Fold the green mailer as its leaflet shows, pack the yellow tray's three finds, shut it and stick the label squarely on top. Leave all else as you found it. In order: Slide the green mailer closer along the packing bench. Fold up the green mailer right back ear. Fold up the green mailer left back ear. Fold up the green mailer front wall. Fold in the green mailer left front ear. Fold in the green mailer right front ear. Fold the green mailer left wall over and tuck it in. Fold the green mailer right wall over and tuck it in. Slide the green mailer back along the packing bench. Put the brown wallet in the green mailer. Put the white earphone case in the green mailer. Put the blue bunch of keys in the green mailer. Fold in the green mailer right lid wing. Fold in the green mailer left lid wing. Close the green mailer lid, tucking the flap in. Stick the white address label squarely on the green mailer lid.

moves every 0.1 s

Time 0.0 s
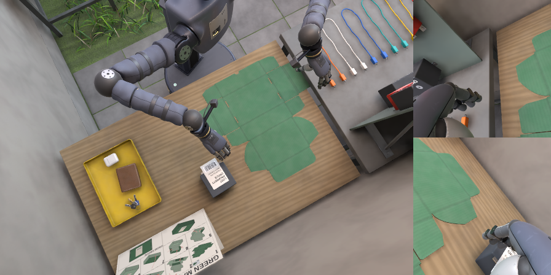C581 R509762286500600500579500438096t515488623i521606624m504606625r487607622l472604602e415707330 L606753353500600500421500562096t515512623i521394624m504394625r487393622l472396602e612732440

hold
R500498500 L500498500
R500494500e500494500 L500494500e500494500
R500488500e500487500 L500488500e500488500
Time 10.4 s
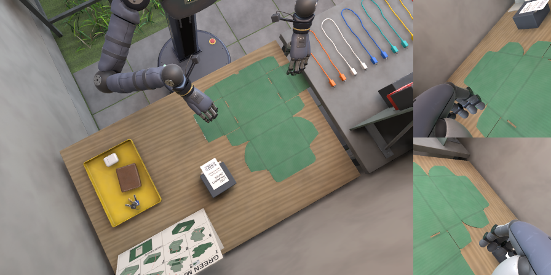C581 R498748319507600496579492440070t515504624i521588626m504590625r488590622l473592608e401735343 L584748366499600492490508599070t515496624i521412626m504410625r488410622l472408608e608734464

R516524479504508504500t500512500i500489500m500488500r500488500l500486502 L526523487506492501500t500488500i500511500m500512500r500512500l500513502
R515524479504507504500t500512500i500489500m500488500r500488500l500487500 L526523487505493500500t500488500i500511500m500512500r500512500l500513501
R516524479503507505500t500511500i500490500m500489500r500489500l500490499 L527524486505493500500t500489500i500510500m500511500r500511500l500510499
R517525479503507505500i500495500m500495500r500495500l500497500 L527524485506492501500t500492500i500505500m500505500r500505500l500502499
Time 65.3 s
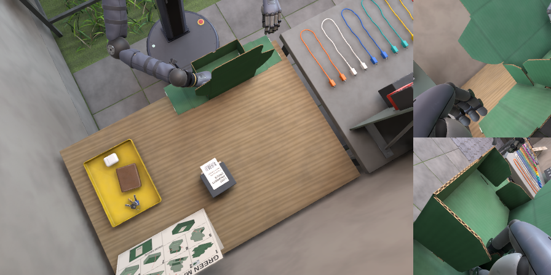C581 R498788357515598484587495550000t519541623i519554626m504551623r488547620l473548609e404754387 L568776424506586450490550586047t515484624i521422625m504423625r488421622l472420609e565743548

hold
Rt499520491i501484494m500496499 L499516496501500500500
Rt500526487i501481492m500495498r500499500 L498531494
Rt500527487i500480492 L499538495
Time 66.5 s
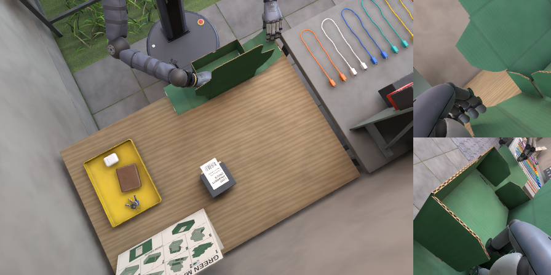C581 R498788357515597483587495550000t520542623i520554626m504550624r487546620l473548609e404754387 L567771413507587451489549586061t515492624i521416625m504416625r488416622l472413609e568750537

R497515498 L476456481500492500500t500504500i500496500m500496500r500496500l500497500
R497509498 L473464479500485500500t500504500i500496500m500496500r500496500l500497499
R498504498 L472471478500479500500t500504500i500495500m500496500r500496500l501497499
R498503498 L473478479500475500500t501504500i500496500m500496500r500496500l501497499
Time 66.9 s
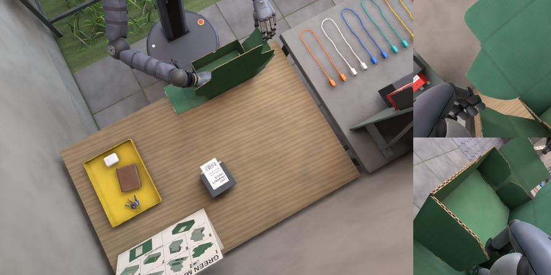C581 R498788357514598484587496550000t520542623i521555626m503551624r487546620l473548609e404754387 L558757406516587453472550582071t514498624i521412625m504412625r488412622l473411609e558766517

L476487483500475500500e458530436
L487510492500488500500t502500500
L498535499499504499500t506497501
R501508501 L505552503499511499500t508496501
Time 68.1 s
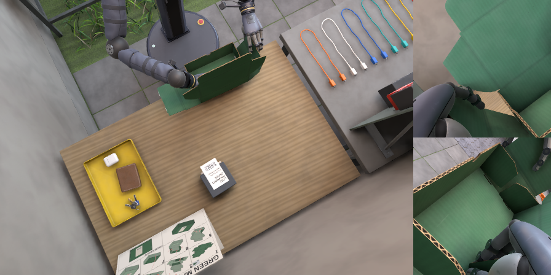C581 R496788354513597481587497548000t522535625i520549625m504546621r488545620l473548609e404754386 L546767394512583446486555582074t515498624i521410625m496408625r485410622l473408608e555769512

R504521508503499501500 L488511479505536492500t503498500i500501500m510501501r502501499l500502501
R505522507 L487512481506537489500t499495500i500504500m509502500l500501500
Rm501499500 L489510483506536487500t499490500i499507500m507502500r502504500l500505501
R501517499i499487494r500502500l500503500 L498511488506533486500t499489500i496511501m507499500
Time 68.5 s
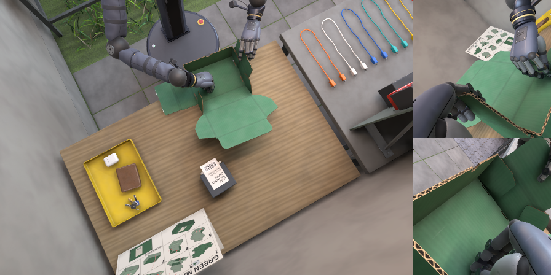C581 R497789356514597483587496549000t514540624i520547624m505547622r488545620l473549609e404754387 L541767387499585447533551580064t516490625i526403623m497419625r485415622l473412609e577750506

L503516490505531486500t499500500i496511502m507496500r502499500l500500501
Rm500498499 L503521490505531484500i495515503m507492500l500499500e523456472
L501525491505531481500i495520504m508488500
L498528495505525483500i496525504m507485501
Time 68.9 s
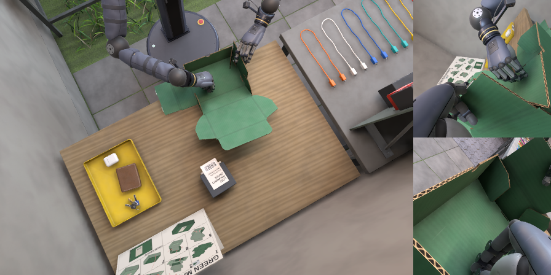C581 R497789357514597483587496549000t514540624i520546624m505547622r488547620l473551609e404754387 L542765384497585447565541563065t515492625i523396622m500427624r486414622l472411609e588731496

Li496528504m508480501
Li496532505m508477502
Li497534504m509474502
Li497538504m510472502r502499500
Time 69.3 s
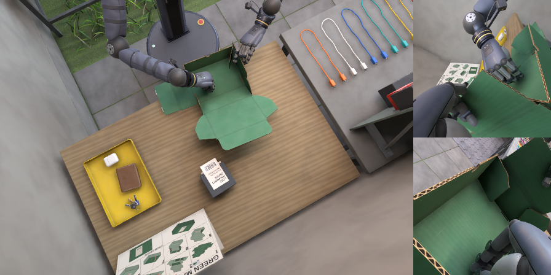C581 R497789357514597483587496549000t514540624i520546624m505547622r488547620l473551609e404754387 L541765383498585447572538558064t515492625i522396621m500429623r486414622l472411609e588730494

L496531494505510495500i497540504m512470501
L489532480505517495500t500499500i497543503m513467500r502500500l500501500
L489534476505520490500m514465500r502500500
L498535481504519481500t500500499i495538506m512468500l500501500
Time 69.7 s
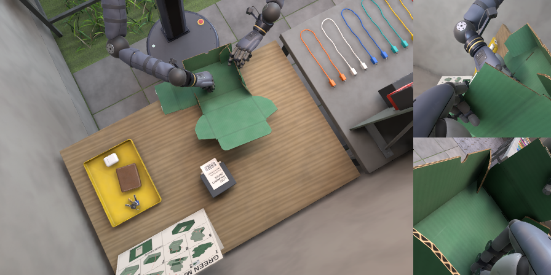C581 R497789357514597482587496549000t514540624i520546624m505547622r488547620l473551609e404754387 L537765377495584447582534546066t515491625i524390620m504431623r489417622l472413609e586732486

L503541488505514476500t500499500i496523506m502489503r499504500l500506500
L506548491506508476500t500494500i498525507m500494503r499505500l500507500
L512552492507504478500t501485500i500531509m499495503r499504500
L520555493507502481500t501476497i501537509m500493503l500502500
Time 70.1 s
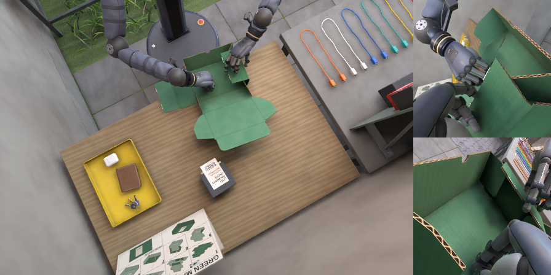C581 R497789357515597483587495549000t514541624i520548624m505547622r488547620l473551609e404755387 L536772373514584447592509539052t515484624i522391621m504444614r487423622l472420609e585731478

L515540494504502489500t501483497m500488507
L515538497t501480496i498531504
L515540497t501476495i498533504m500487511e497505497
L518543497508499498500
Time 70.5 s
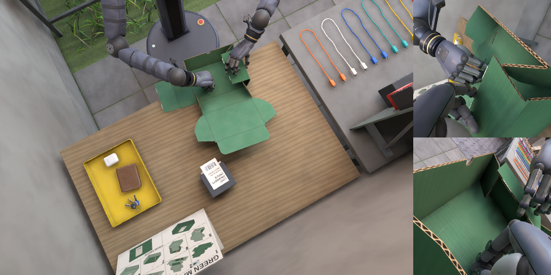C581 R497789357515597483587495549000t514541624i520548624m505547622r488547620l473551609e404755387 L536774373518582445593504537050t516484624i523392621m504445612r487422622l472420609e584730476

L520545498509499498500t502475495
Rt504524489i500489495m500499500r500501501 L522547499509499499500i498534504
R505506494501500501500t503516493i501493497m499501501r500502501l500501500 L505506493501500501500
Rt501507497i501498499m499503502r500502501l499501500
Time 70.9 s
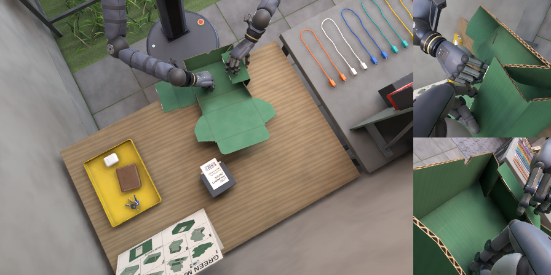C581 R498789357515597483587495549000t514541623i522548624m504548623r488548621l473552609e404755387 L536773372517582445593505537051t516485625i524393622m504445614r487422622l472420609e584730476

Rt500500499i500502500m499504502r500502501 Lm500487511
Ri500503501
hold
R501508499r500501500 Lt501482497i497520504m500494505
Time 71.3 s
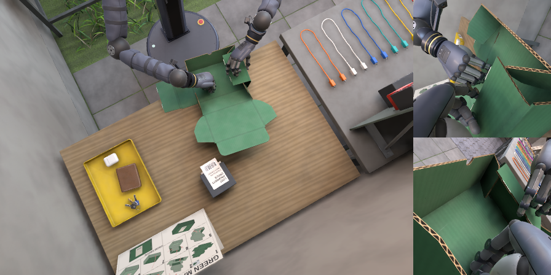C581 R498789356515597483587495549000t514539623i522548624m503551625r488550621l472552609e405755387 L537773371517582445593505537051t516486625i525394622m505446615r487422622l472420609e584730476

R500513499 L503508500t500495499i499504501m500498501
R499517499 L503506500t500501500i500499500m500499500r500499500l500499500
R499518498t501505499i500502501m501500500 L503501500t500502500i500498500m500497501r500497500l500497500
Rt503517494i499496498m501497498r500499499 L503495501503498502500t500503500i500497500m500496502r500496500l500496500
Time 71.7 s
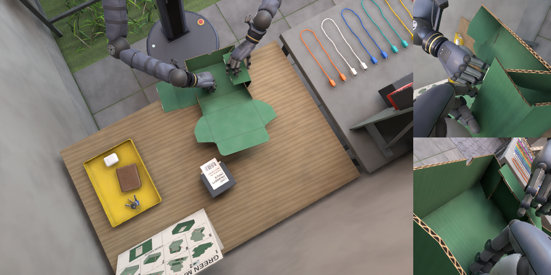C581 R499789356516597483587494549000t513538624i521546624m504551625r488550621l472552609e404755387 L537772372517583446593505537056t516489625i524390622m505444615r487421622l472418609e584730475

Rt504528488i499491496m501494497r500497499 L504485504506493509500t500506500m500491504r500493500l500494500
Rt505530486i499489495m500493497l501499500 L504480507508488515500t499498499i496513504m499486510r500501500l500502500
Rt506527487m500494497 L501479508509483515500t500487499i496518505m500490509
L498481508508480513500t501476497i497520504m500498504
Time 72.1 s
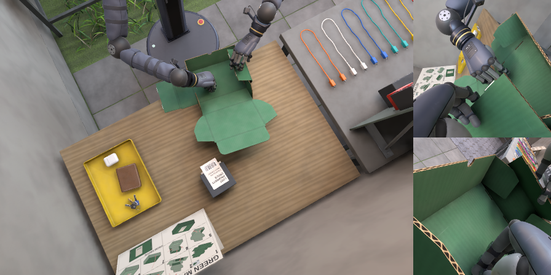C581 R499789357516597483587494549000t509544622i518543622m503552625r488548620l473552609e405755387 L537764376510590458581517556050t516483624i521403626m504432624r487420622l472419609e586727478

Rt509525488i501491496 L497483506508479511500t502472494i499518502m500504499
L498486505508478510500t499509501i500513499m500488501r500499500l500498500
L497485504507477509500i500508499m500485502
Rt507522489i499492495 L496487504506480508500e501496499
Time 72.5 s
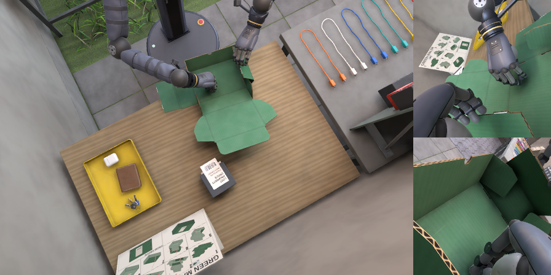C581 R500789356516597483587494549000t511547621i521542623m503553625r488548620l473551609e405755387 L537758379509595469560520578044t515480624i521419626m504425625r487420622l472418609e587726480

Rt505514494i499498499m501494498r500501500l499501500 L497492502504488504500m500494500
Rt504505498i501502501m501496499r500502501 Lm500498500
Rt504497501i503506503m501498500r500503501 Lm499500500
Rt503496501i502506503r500502501 Lm500501500
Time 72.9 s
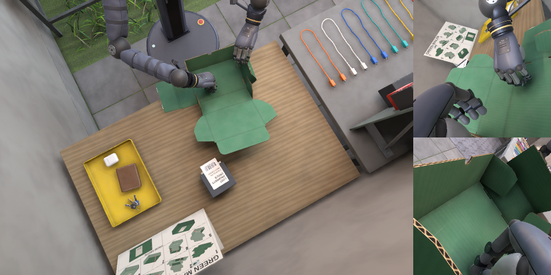C581 R500789356516597483587494549000t511544622i521542623m504553626r488550621l472552609e405755387 L536755380508596473551519584053t515487625i521420626m504419625r487420622l472417609e587725479

hold
Rt502499500i502507503m500499499
Ri503507503 L498501498
Rt502499500 L498501499
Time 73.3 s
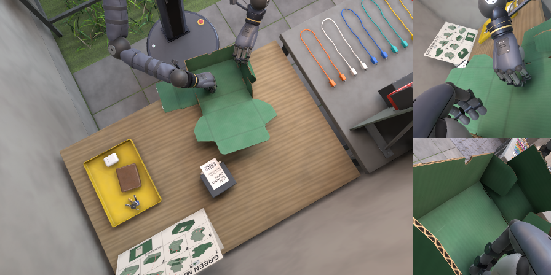C581 R500789356516597483587494549000t510544622i521543623m504553626r488550621l472552609e405755387 L535755380508596473551519584052t515487625i521420626m504420625r487420622l472417609e587725479

hold
Ri503508503
Rt501499500
hold
L497501512501495506500t500495500i500505500m500505500r500505500l500504500
L493501536501486514500
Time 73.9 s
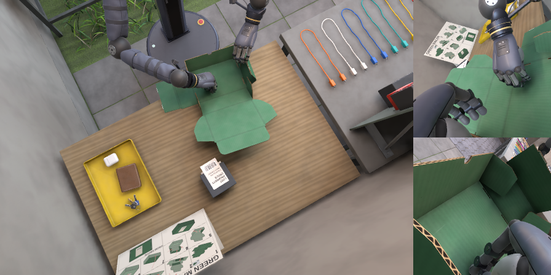C581 R500789356516597483587494549000t510543621i522542623m504553626r488550621l472552609e405755387 L535755383506596474548520585050t514486625i521421626m504421625r487421622l472418609e588725481

L482504545499479517500t501495500i500506500m500505500r500505500l500504500
Rt501498500i503508503m500498499 L465510534497475513500t501495500m500504500r500504500l500504500
L453517516496473508500t501497500m500501500
L450523501496473504500t501491499i500506499m500502500l500502500
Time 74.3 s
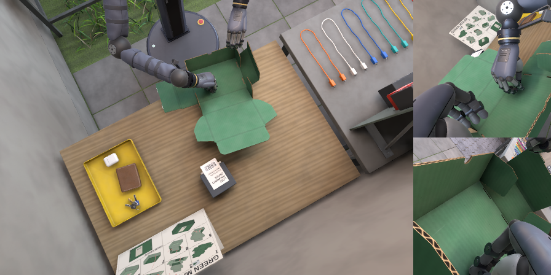C581 R500789356516597483587494549000t510543621i522542623m503552625r488550621l472552609e405755387 L522759397497595470512530595038t515480625i520427626m504427625r487427622l472424609e584738489

L457531495496476501500t500499500i501500500m500501500
Rt500499501i504509503 L471539493498483500500e460542481
L486535489500490500500e475524491
L499518480i500499500e489507490
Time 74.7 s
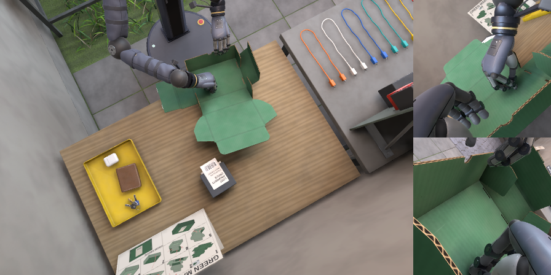C581 R500789356516597483587494549000t510543621i522542623m503552625r488550621l472552609e405755387 L509772395504594466486534593036t515479625i521428626m504428625r487427622l472424609e568756480

L506503474e497497488
L507498475e500494487
L506498480500500499500
L504499487
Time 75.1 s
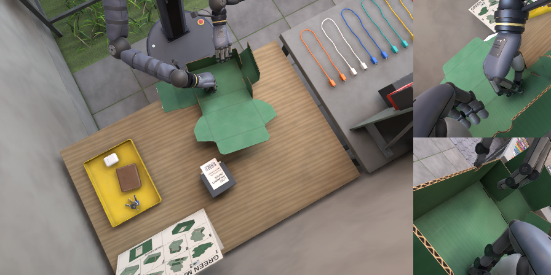C581 R500789356516597483587494549000t510542621i522542623m503552625r488550621l472552609e405755387 L512773386505594467486534593037t515480625i521427626m504428625r487427622l472424609e568754475

L502500493
Lt500498500
Rt500499500m501498500
Lt499498499
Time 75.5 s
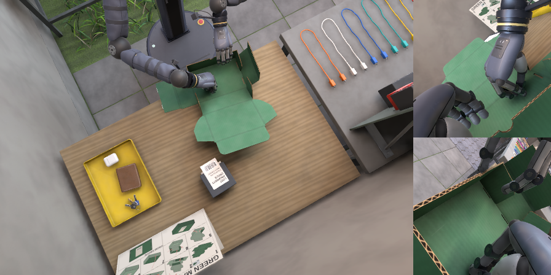C581 R500789356516597483587494549000t510542621i522542623m504552626r488550621l472552609e405755387 L513772385505594466486534593037t515480625i521427626m504428625r487427622l472424609e568754474

hold
Rt500499500
L499500501
L497498507
L496491510504501501500t500499500
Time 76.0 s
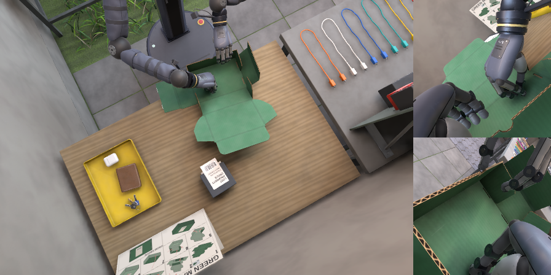C581 R500789356516597483587494549000t510542621i522542622m504552626r488550621l472552609e405755387 L512772386505594466486534593036t515479624i521427626m504428625r487427622l472424609e568754475

L496479507511503502500t500500501
L497475502513503502500
Ri504510504 L497485500508502501500
L499497499503501500500
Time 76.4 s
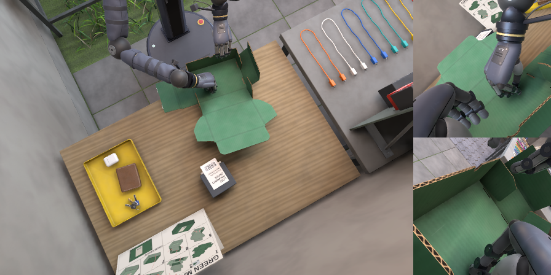C581 R500789356516597483587494549000t510542621i522542623m504552626r488550621l472552609e405755387 L511764389502598479489521597036t514479625i521427626m504428625r487427622l472424609e568750469

hold
hold
hold
R495510500t500499500i505509503l500501500
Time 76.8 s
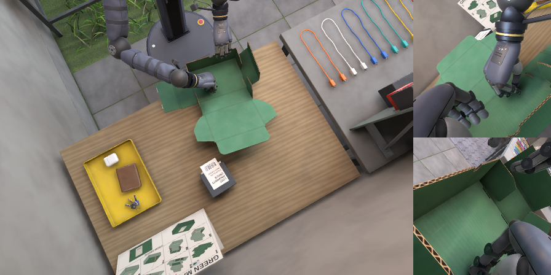C581 R500789356516597483587494549000t510542621i522543623m504552626r488550621l472552609e405755387 L511764389502598479489521597036t514479625i521427626m504428625r487427622l472424609e569749468

R494500499501501502500t500495501i504513505m500503500r500504500l499504501
R494480495502505500500t500486502i505520505m499510501r500511500l499509501
R493458489502510497500t499481501i502524503m500513500r500514500l500515500
R490449480503511495500t500485501i499517500m500510499r500515500
